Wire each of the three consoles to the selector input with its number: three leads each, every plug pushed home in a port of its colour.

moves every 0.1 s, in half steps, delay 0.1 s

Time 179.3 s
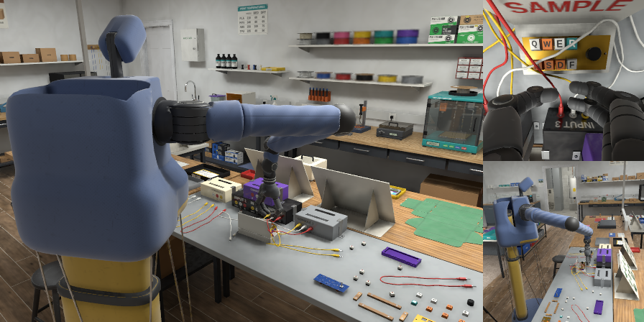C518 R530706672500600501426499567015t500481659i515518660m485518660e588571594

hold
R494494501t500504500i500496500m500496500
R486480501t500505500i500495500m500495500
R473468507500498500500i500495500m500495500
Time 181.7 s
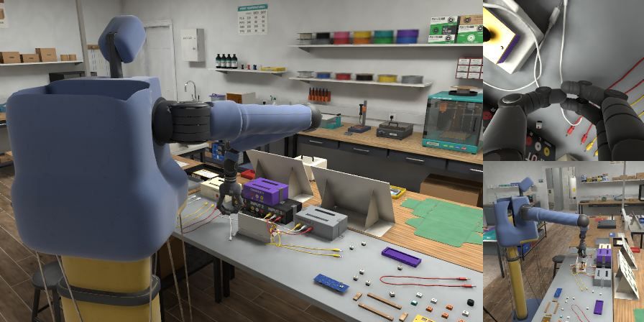C518 R480712685491600500400491498000t500495656i515504658m485504658e569579628

R480530460499500532500t500499500i500501500m500501500e543536427
R483530470501500526500t500497501i500502501m500502501e531526445
R488528483502500516500t500497501i500502501m500502501
R495524490501502508500
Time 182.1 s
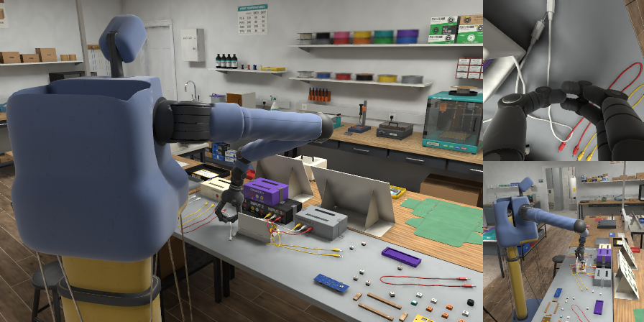C518 R476718678471596499404471498000t500493657i515506659m485506659e575585618

R496520496t500499500
R498518498t500501500i500499500m500499500
R498512496t500508496i500494497m500494497
Rt500513492i500488493m500488493
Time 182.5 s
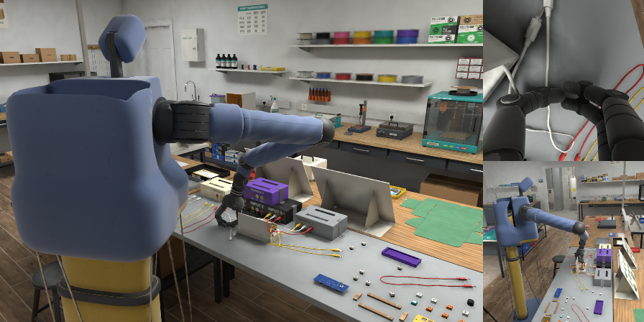C518 R476723677469595500405469498000t500492657i515506660m485506660e575588617

Rt500515491i500486492m500486492
hold
hold
hold
R498500500
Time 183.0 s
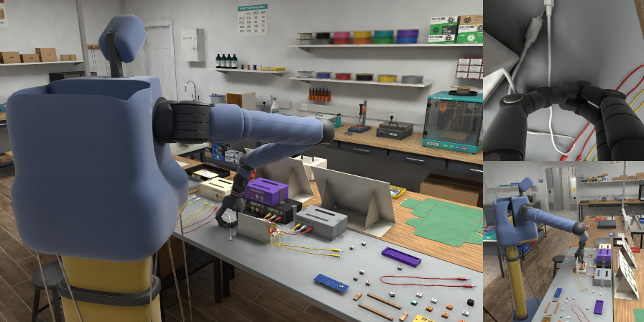C518 R476723677469595500405469498000t500495656i515503658m485503658e575588617

hold
hold
R494500499
R476500498
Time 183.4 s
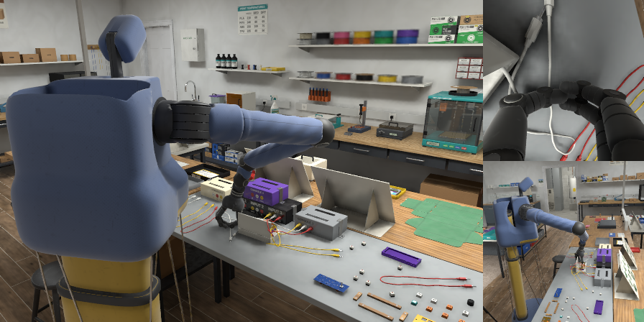C518 R476723677469595500405469498000t500495656i515503658m485503658e575588617

R454500501
R438500500
R432500499e470514539
R429500497
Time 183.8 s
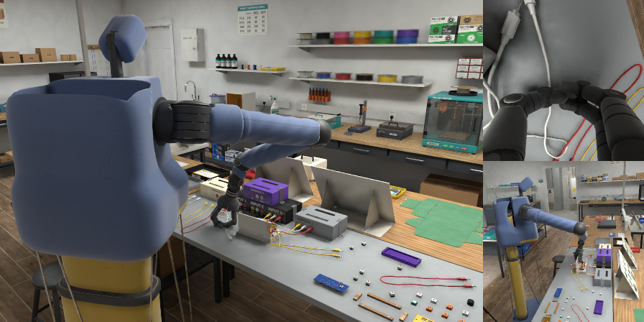C518 R466723677469595500405469498000t500495656i515503658m485503658e570591624

R429500497
R431500497
R433498497
R451486497e479502526
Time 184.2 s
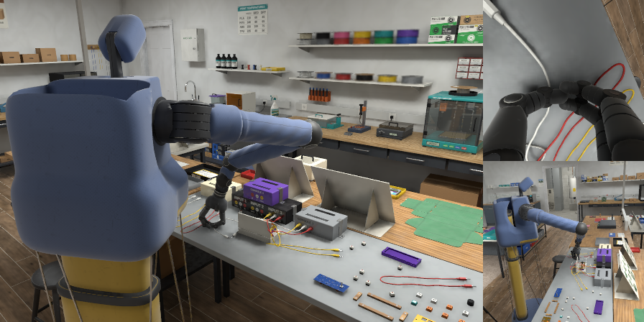C518 R452723677469595500405469498000t500495656i515503658m485503658e563594632

R472470497
R488460499
R496460496
R498474498
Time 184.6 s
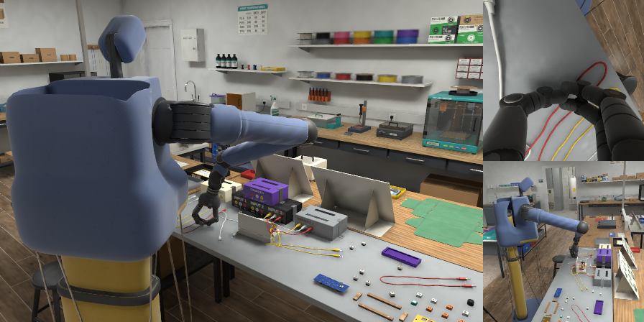C518 R447717677469595500405469498000t500495656i515503659m485503659e563591633

R498490500
Rt500498502i500502501m500502501
Rt500497502i500503501m500503501
Rt500496502i500504501m500504501
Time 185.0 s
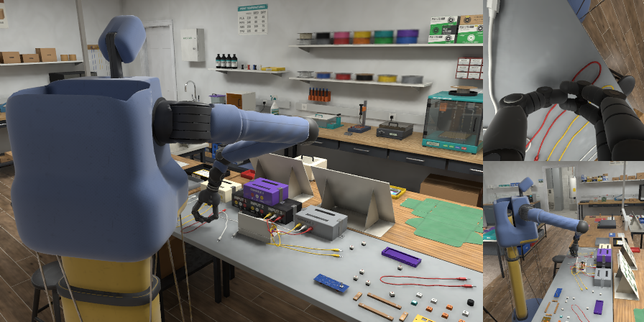C518 R447715677469595500405469498000t500494657i515504659m485504659e563590634

R498496498t500498500i500502500m500502500
Rm500501500
Rt500502499i500498499m500498499
Rt500507496i500494497m500494497
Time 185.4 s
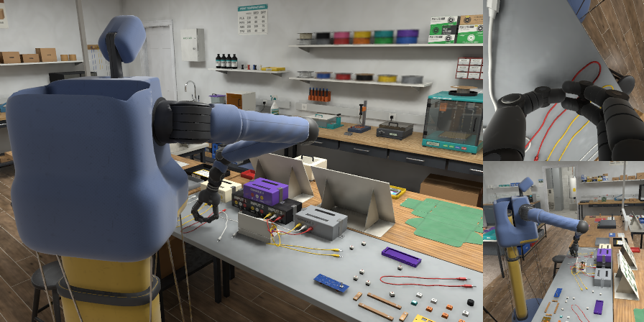C518 R447715677469595500405469498000t500492657i515507660m485507660e563590634

R501492492500488498500t500504497i500496497m500497497
R506484481500474496500t500496500i500504500m500504500
R511480473501452494500t500488502i500512501m500512501e494468517
R514484464501430492500t500487503i500513502m500512502e481460532
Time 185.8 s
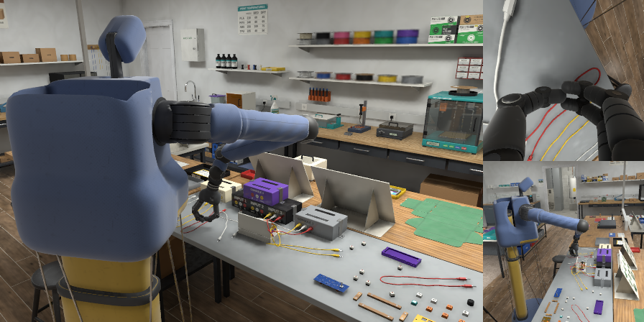C518 R449713673472596494407471479000t500490657i515509659m485509659e562586636

R516488462503420492500t500491502i500509501e472462539
R514490464503416492500e470462541
R514490464505414491500m500501500e466466542
R514490464507414491500e466466540
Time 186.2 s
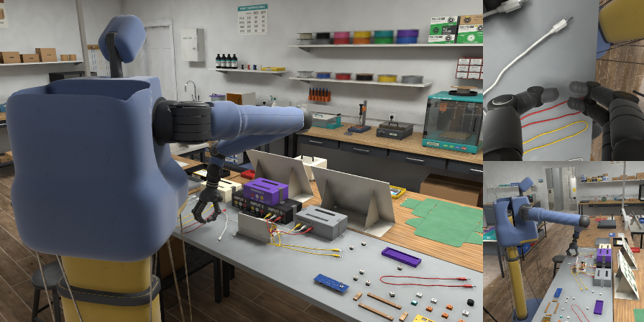C518 R453711665484597484436477427014t500481659i515518660m485518661e556578644

R514492462507416493500e467468535
R514494462507416493500e471472531
R516494464510416495500e478476522
R516494462510416497500e487478513
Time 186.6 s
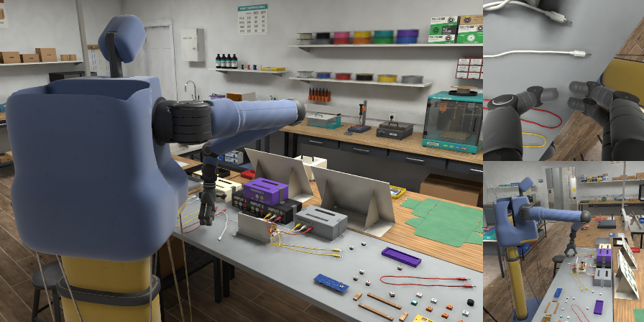C518 R457710658498599485493485401015t500480659i515518660m485518660e550572650

R516494460508416499500e493482507
R516496460508416501500e502486498
R516498462508416503500
R518496462508416503500e527506473
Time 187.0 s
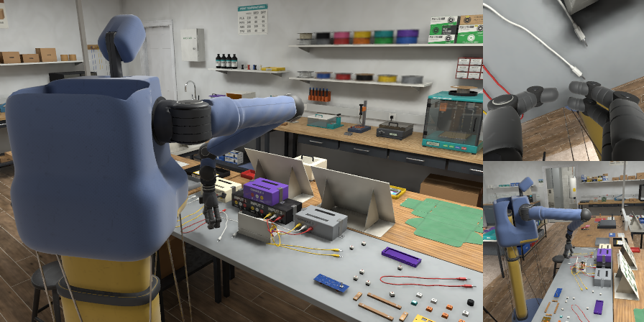C518 R462710650504600493555492417015t500480659i515518660m485518660e550568650

R518498460507416505500e551532449
R518498458505418508500
R518500462505432506500
R515504470502450504500
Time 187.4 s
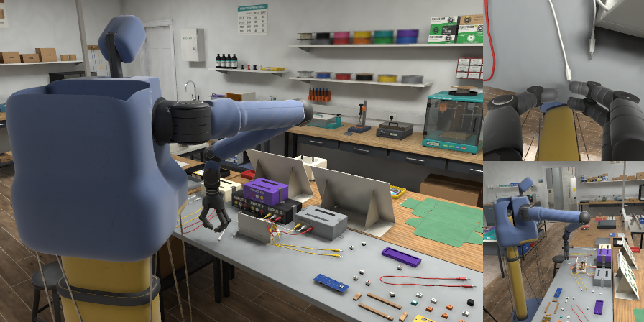C518 R466710641501600499592499462015t500480659i515518660m485518660e560573640

R506504481500472502500
R501500492
R498498498500498500500
hold
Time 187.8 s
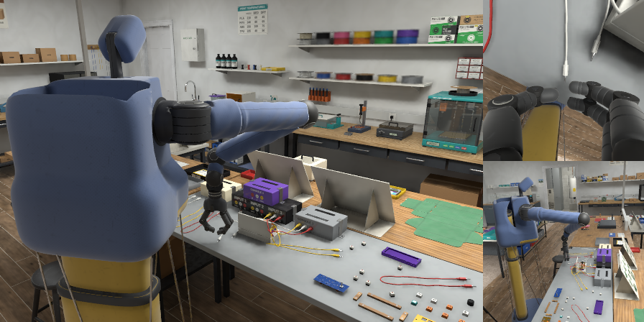C518 R467711639500600500597500474015t500480659i515518660m485518660e562573638

hold
R503510512
R509524525
R512534535
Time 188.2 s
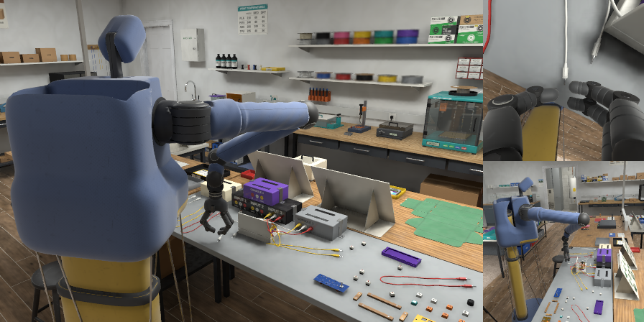C518 R469713642500600500597500474015t500480659i515518660m485518660e563575637

R510538539
R507538531e502514498
R504534522e504516496
R503526510e507526487
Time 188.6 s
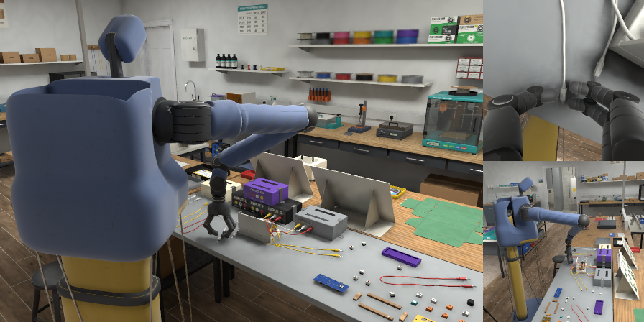C518 R471722649500600499597500474015t500480659i515518660m485518660e562579638

R500520500e508530483
R498510498e511520485
hold
hold
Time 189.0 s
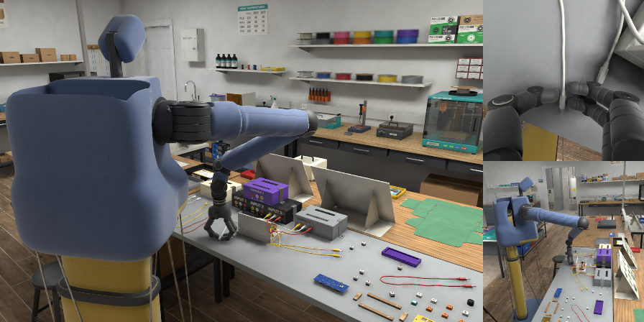C518 R471725650500600500597500474014t500481658i515518660m485517660e563582636

hold
R498502498
R498500498t500504500i500496500m500496500
Rt500505500i500495500m500495500
hold
Rt500504500i500496500m500496500
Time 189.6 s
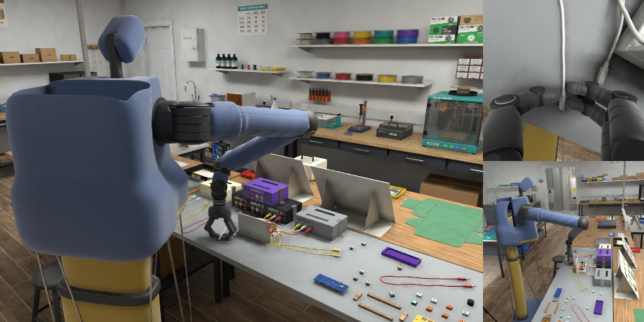C518 R471725650500600500597500474007t500485658i515514660m485514660e563583636

Rt500498500i500496500m500501500
Ri500496500
Ri500495500
hold
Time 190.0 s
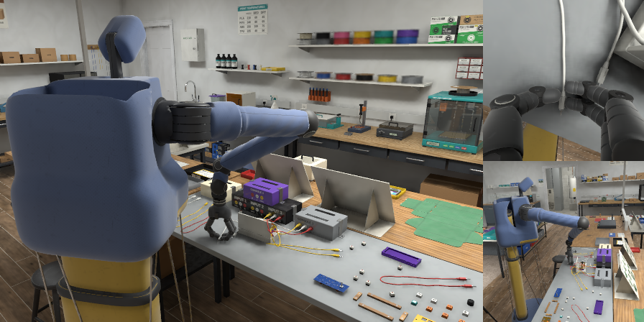C518 R471725650500600500597500474006t500483658i515510659m485514659e563583636

Ri500496501
Ri500496501
Ri500496501
Rt500501500i500501500
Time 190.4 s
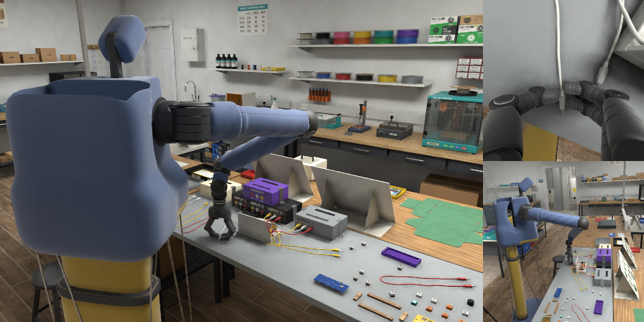C518 R471725650500600500597500474005t500483658i515506660m485515659e563582636

Rt500503500i500500499m500499500
Rt500504499i500499499m500498499
R498498498
R498492498
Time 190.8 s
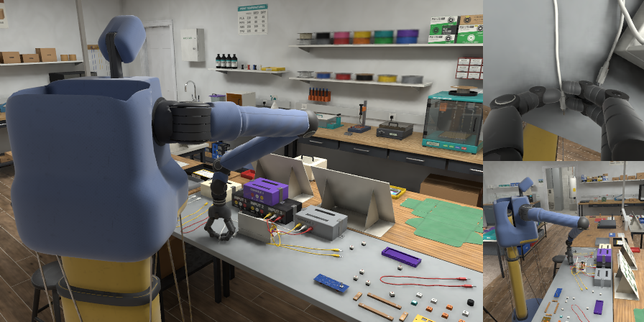C518 R471725650500600500597500474003t500485658i515506659m485515659e563583636

R498486498m500498500
R498482498t500501500i500499500
R498480496
R496478496
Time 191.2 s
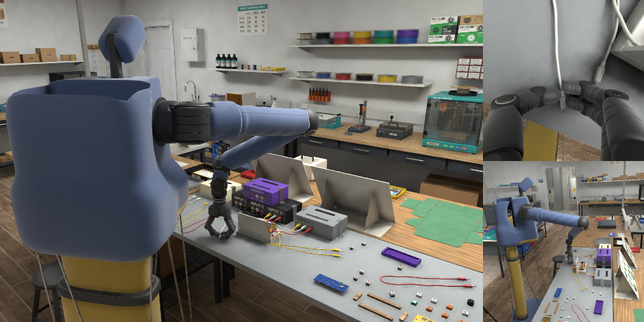C518 R471722650500600500597500474003t500485658i515506660m485515660e563581635

R496480498t500502499
R498486500i500498499
hold
hold
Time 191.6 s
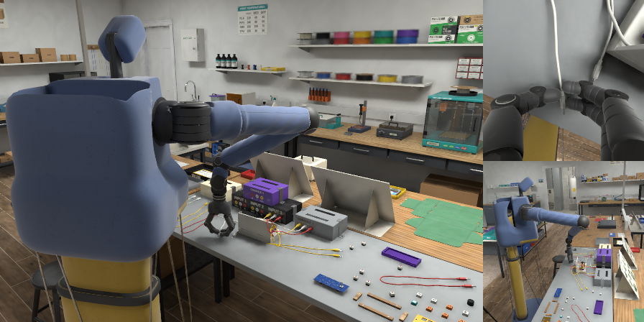C518 R471719650500600500597500474003t500485658i515506660m485515660e564579635

hold
R488464499
R480430498e499456508
R472410497e495444513
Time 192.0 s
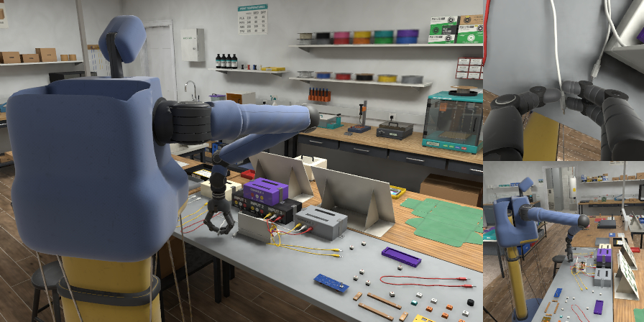C518 R469712650500600500597500474003t500485658i515506660m485515660e563574637

R468400497e493438515
R464384502m500497499
R462370504498502500500e483412516
R460364506498504500500t500503499i500498499e481398514
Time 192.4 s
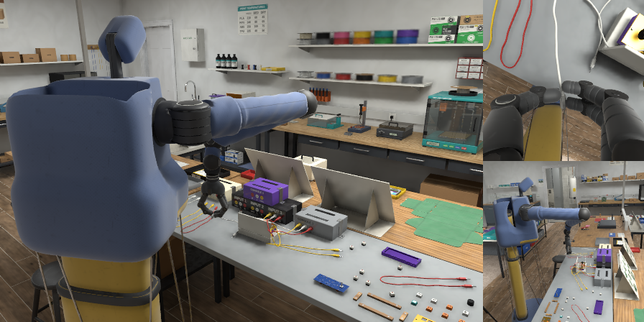C518 R463687650500600500596500473003t500485658i515506660m485514660e560558641

R459364508498506500500e479398510
R457366510498510498500i500497499e479400508
R457366512498514498500m500497499e476400502
R457364516498518500500e477400492
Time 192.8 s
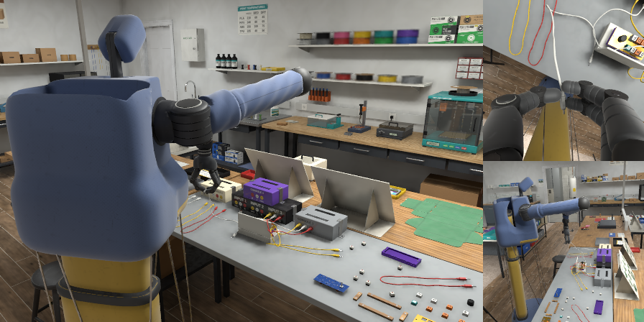C518 R454658652500600500594500466002t500485658i515506660m485514660e553535644

R456366521498522500500e479404488
R456368525498528500500e477408486
R455368531498534500500t500503498e476412482
R453370537498540500500e474418483
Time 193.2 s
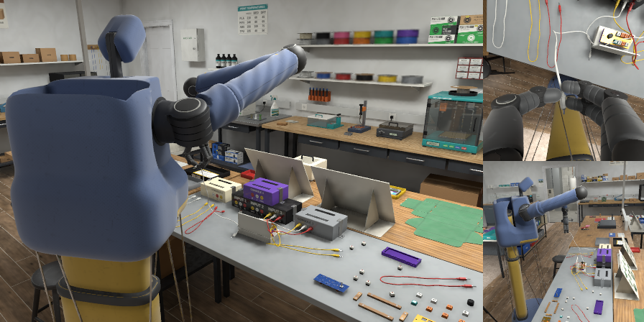C518 R446629658500600500585500447002t500485658i515506660m485514660e547513641

R452372541498546500500e472424485
R452374547498554500500e469432489
R451378555498564500500e465440493
R452384565498576502500e460448498
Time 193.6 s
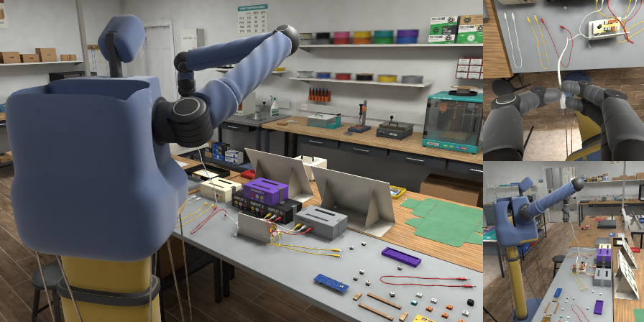C518 R436603668500600500557500418002t500485658i515506660m485514660e538497639

R453394571498586500500e454454505
R456412579500592500500e451468515
R460430582500596500500e451472517
R464452584500598500500e441440496
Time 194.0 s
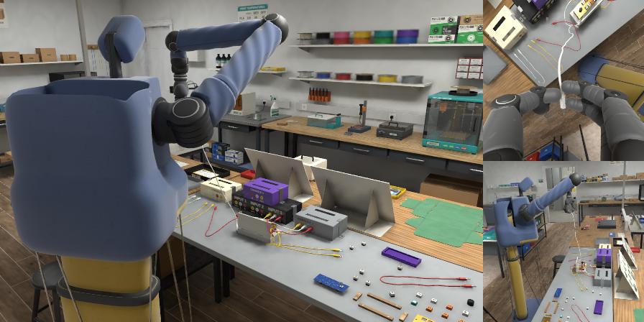C518 R427583686499600499491499400002t500485658i515506660m485514660e527488642

R470470581502598500500e425406473
R476488581504598500500e428424479
R480504584504598500500e447482515
R487530588502598502500e469534547
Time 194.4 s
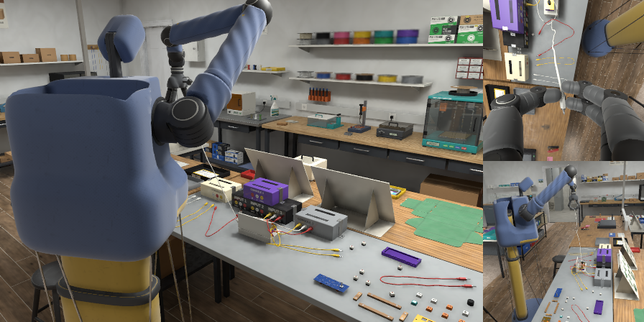C518 R422580704499600500426500433002t500485658i515506660m485514660e511474640

R493552591502598502500e474548557
R499576591502598500500e467544554
R501592586504594500500e470558559
R504606576504584500500e484580564
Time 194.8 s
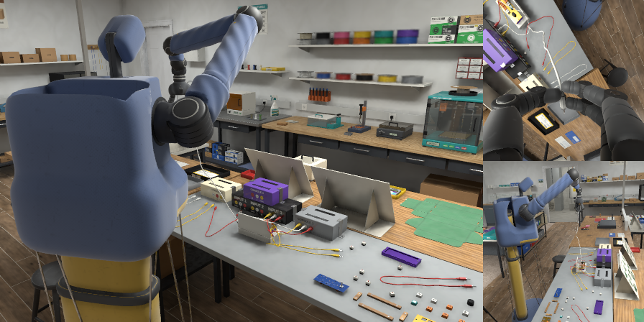C518 R422596724500600501400500501002t500485658i515506660m485514660e503485653

R507614568504572500500e492594565
R512620561504562500500e496598561
R516626555504554500500e497600555
R519630548504544500500e499600548
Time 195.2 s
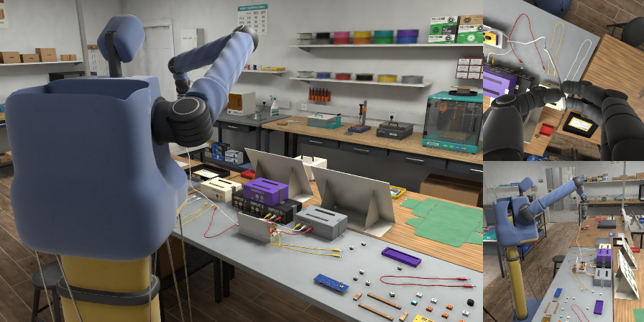C518 R425622739501600501412500548002t500485658i515506660m485514660e501504666

R520630542502538500500e498600542
R520630536502532500500e498600538
R519630532504524500500
R519622526504518500500
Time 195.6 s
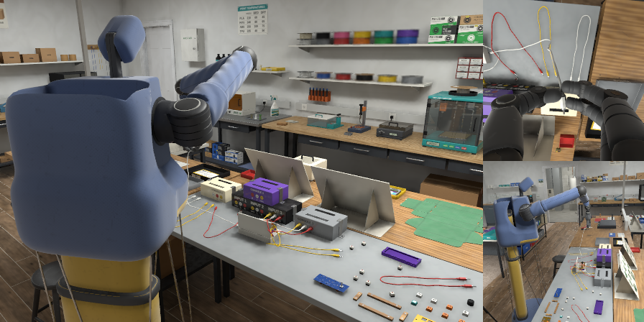C518 R430651748502600501427501568002t500485658i515506660m485514660e500525674

R518614520502514500500
R520614520502510500500
R524624518504508500500
R526634517504506500500
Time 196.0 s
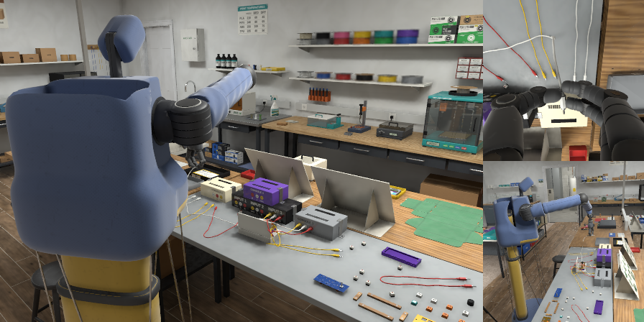C518 R435676753502600501434501575002t500485658i515506660m485514661e500544678

R526636516e487596513
R525628512502500500500e487588511
R523614508e487584507
R521600504e488578503
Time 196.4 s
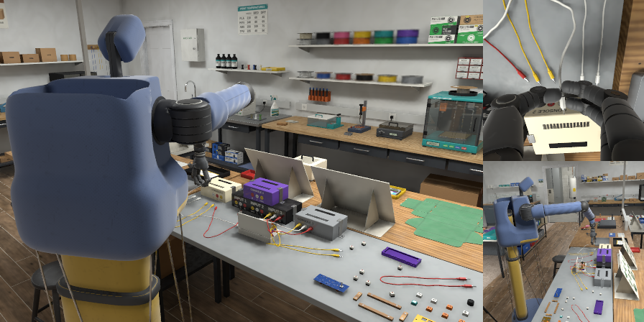C518 R440704756502600501435501576002t500485658i515506660m485514661e497563680

R517584504e488570501
R512560501e490554501
R506530497e494530501
Re496508500
